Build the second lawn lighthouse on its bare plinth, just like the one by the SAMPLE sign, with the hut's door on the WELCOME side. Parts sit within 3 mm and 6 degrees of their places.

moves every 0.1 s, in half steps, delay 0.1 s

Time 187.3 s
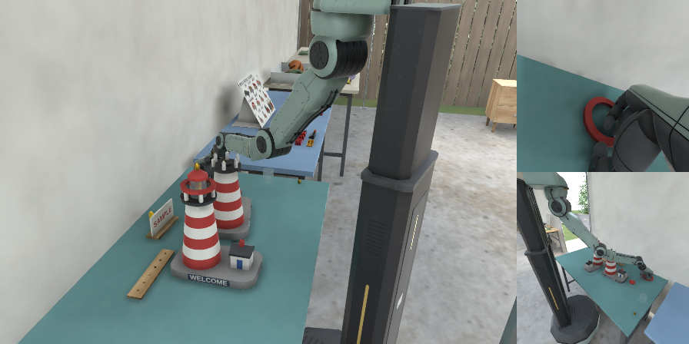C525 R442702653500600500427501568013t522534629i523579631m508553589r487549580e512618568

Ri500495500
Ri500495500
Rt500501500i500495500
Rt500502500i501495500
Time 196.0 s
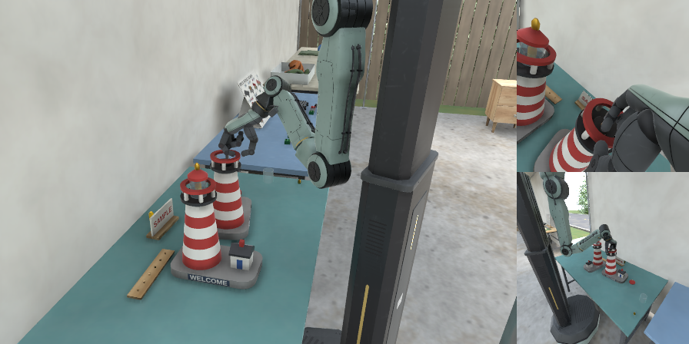C525 R482633570497600492400498504009t523536629i525574631m508554579r486550570e548616511

R498448501t500501500m500499506r500500505
R500452500t500501500m500499505
R500464500r500500502
R500480500
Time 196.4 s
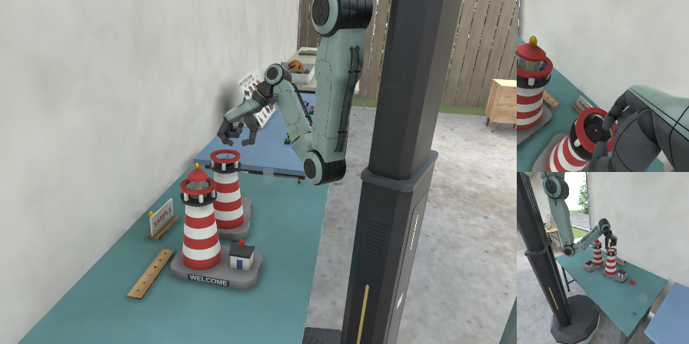C525 R482622570497600492400498504013t522534629i524578631m508553588r487548579e545616517

hold
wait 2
Rt500499501i500501502m500500501
Rt500492510i499511512m499501514
Rt500478519i501528519m498517541
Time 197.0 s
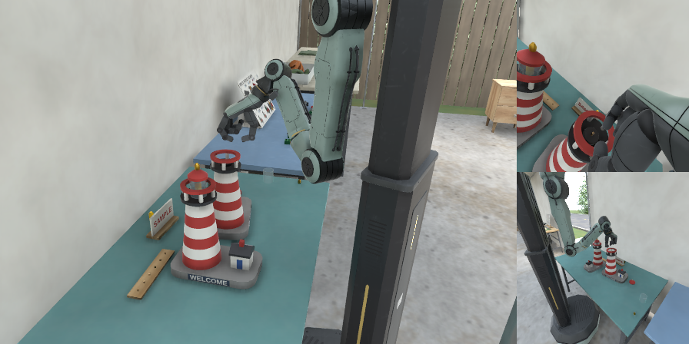C525 R482620570497600492400498504013t522534629i523579631m508553589r487548580e545616518

Rt499466518i504537515m499543554
Rt499466509i507531505m501568542
Rt498475500i506516499m502547518
Rt498488498i504507499m501527502
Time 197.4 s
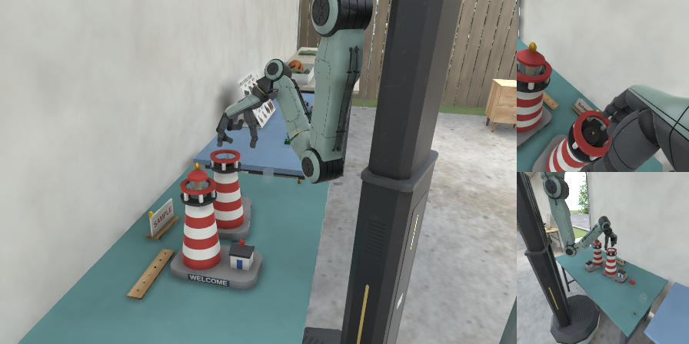C525 R482620570497600492400498504088t522500650i527619651m507595647r487548580e545616518

Rt498495498m501512499
hold
R487496500500506500500t500503501i500497500m500493500
R464488501500514500500t500507501i500494500m500488500
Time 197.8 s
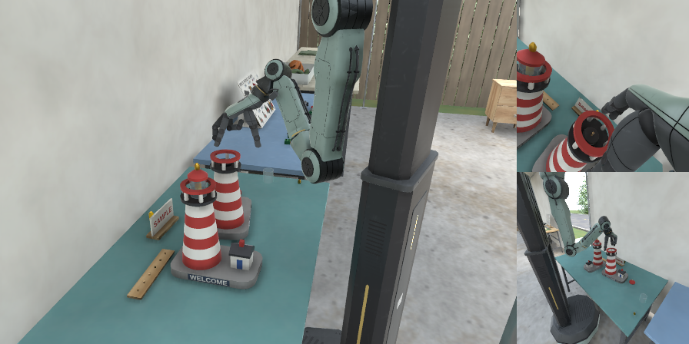C525 R482620570497600492400498504115t519488648i531624650m508625650r487548580e545616518

R436488501501522502500t500510501i500492500m500488500
R409496500503530500500t500511500i500492499m500491500
R395506502503534500500t500510500i500492499m500491500
R393512503503536503500t500510500i500491500m500490500
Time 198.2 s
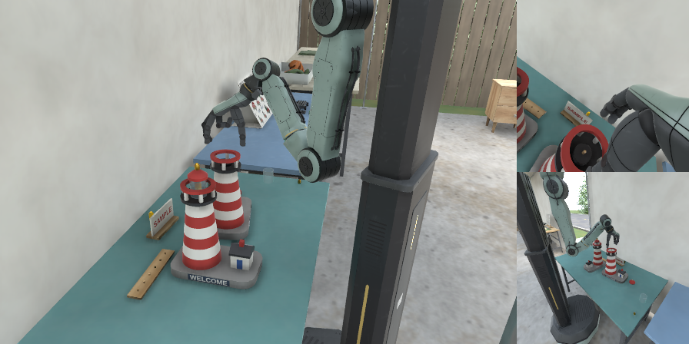C525 R469618571497600493402498520095t520498649i530613650m508610650r487548580e542616521

R394520505503536503500t500511500i500490500m500489500
R396528503504536502500t500511500i500490500m500489500
R401542507504534502500t500511500i500490500m500489500
R410556507504532502500t500510500i500490500m500489500
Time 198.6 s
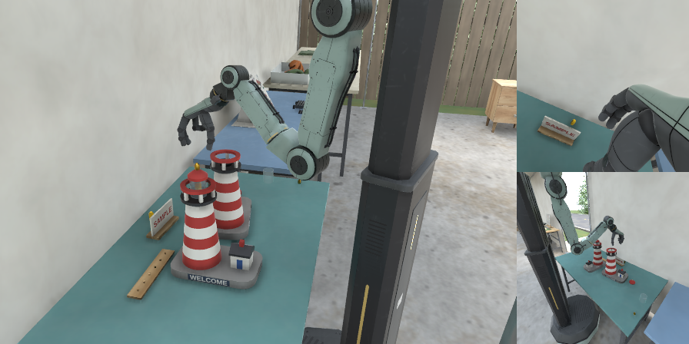C525 R448621572496600495409498542072t520510649i530603650m508599650r487548580e534615523

R421570511504528502500t500510500i500489500m500489500
R436584514504524502500t500509500i500489500m500489500
R445590515504522502500t500509500i500489500m500495500
R445592515504522502500t500509500i500495500m500496500
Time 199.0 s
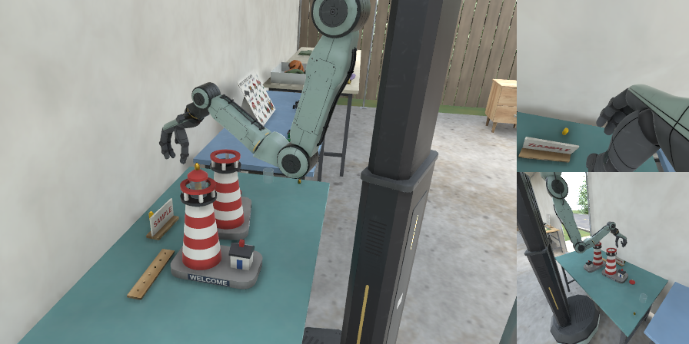C525 R427637574495600499423497563042t520524649i530587650m508583650r486548580e527614524

R439590514504522502500t500503500i500495500
R436586514504524502500t500504500
R441582513503522500500t500506499i500495499m500496499r500500499
R446578511501518502500t500502500i500499500m500499500r501500500
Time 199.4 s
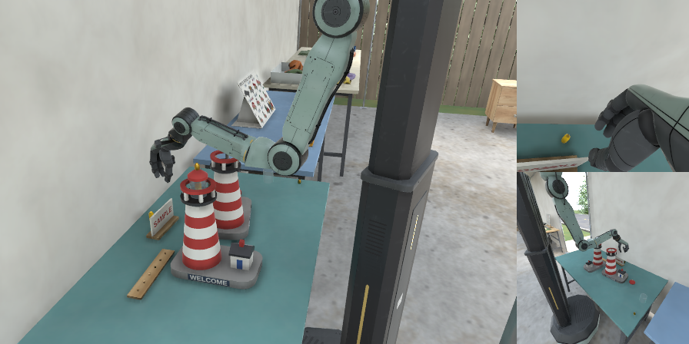C525 R414657578495600502435496576029t520531649i530580650m508579650r487548580e519611525

R452576511503516500500m500501500r500500501
R464574509503512500500t500499500r500500501
R474572506503510500500
R481572505503508500500
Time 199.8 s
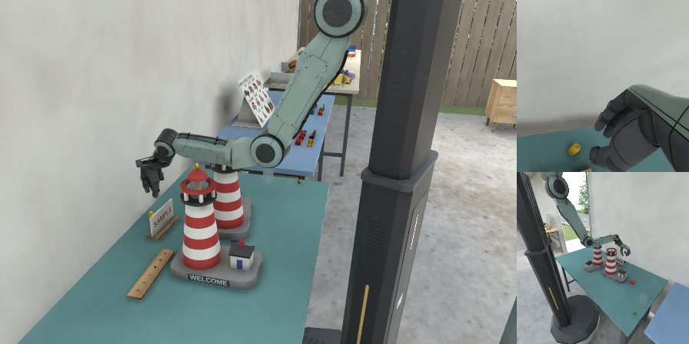C525 R403673580496600503444495583026t520534649i530579650m508579650r487548580e507607527

R487568503
R496556501501502502500
R500530500
R501508502
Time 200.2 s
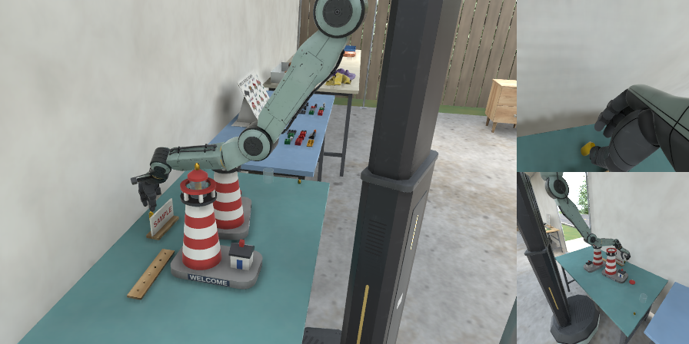C525 R400686580497600504447494585026t520534648i530579650m508579650r487548580e499603529

R501500502500500500500
hold
R500508500
R500528500502500499500
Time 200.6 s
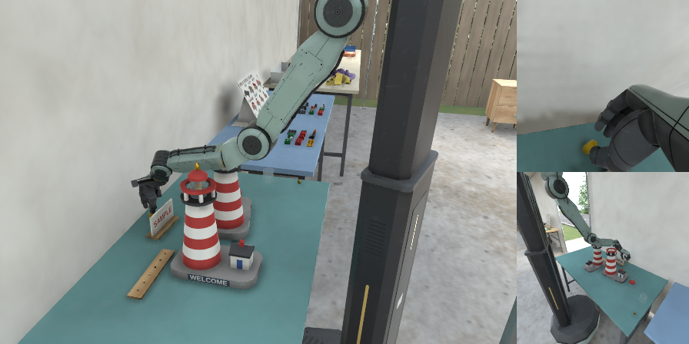C525 R400689581496600505447494585026t520534648i530579650m508579650r487548580e498602530

R500540500t500502500i500497500m500498500
R502530499t500504500i500494500m500495500
R500514500t500504500i500494500
Rt500504500i500494500m500495500
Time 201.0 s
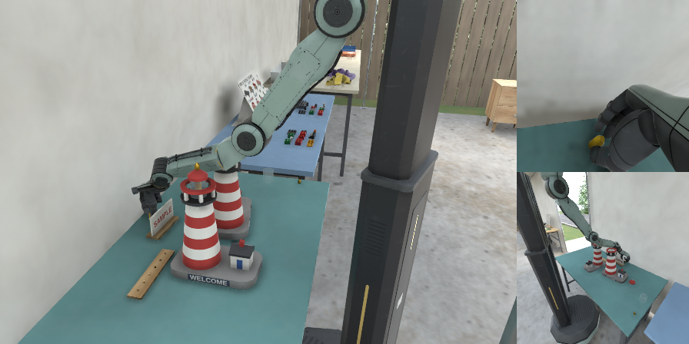C525 R400695581497600505447494585022t520536648i530576650m508577650r487548580e494600531

Rt500503500i500494500m500495500
Rt500503500i500494499m500495500
Rt500504500i500493499m500495500
Rt500499500i500499500m500495500
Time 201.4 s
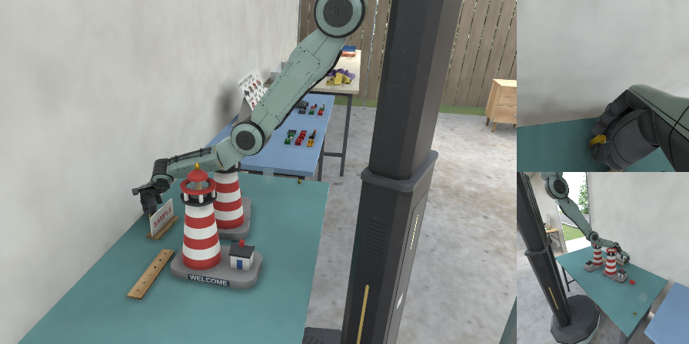C525 R400696581497600505447494585013t520539649i531570651m508571650r487548580e494599531

Rt500502499i500499499m500499499r500500499
Rt501507498i499498499m500499499r500500497
Rt500507498r500500496
Rt500505499r500500496
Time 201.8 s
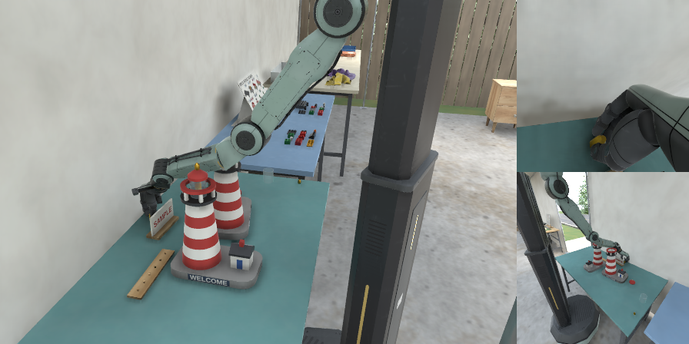C525 R400696581497600505447494585010t520539649i531568650m508569650r487548579e494599531

Rr500500496
hold
Rr500501498
hold
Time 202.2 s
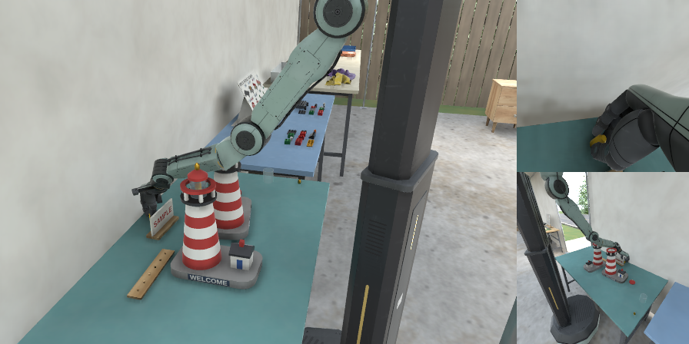C525 R400696581497600505447494585010t520540649i531568650m508569650r487549573e494599531

hold
R500484500
R501468502
R507450502499498498500
R512438505
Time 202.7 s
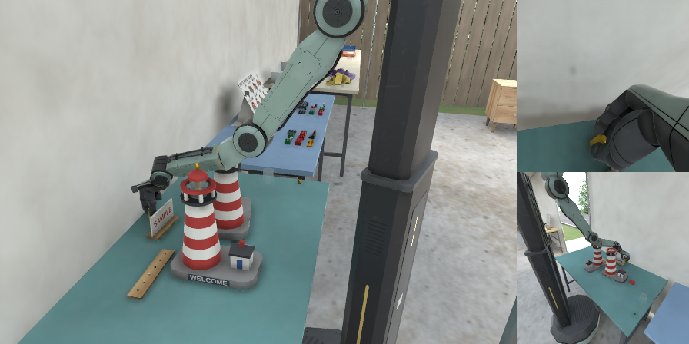C525 R400692581497600505447494585010t520540649i531568650m508569650r487549573e496601530

R516432507500496500500m500498499r500501499
R525430505500492500500t501506499i500497499m500497499r500501498
R532428504500490500500
R541428502500488500500i499496499r500500498
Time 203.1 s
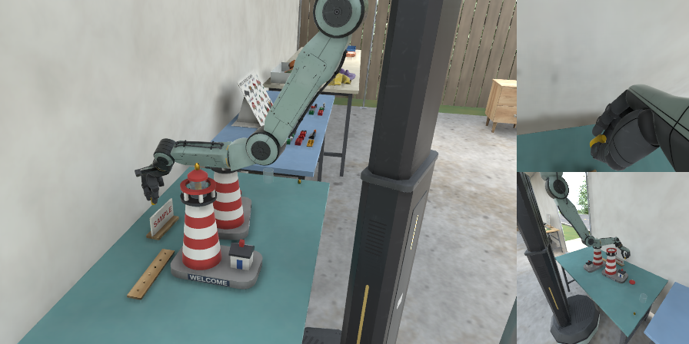C525 R404677582497600505444494583010t520540649i531568650m508569650r487550572e506606528

R551428496500486500500t500506498m499497498
R559430493499482498500
R564428489500480497500
R567426486502478499500
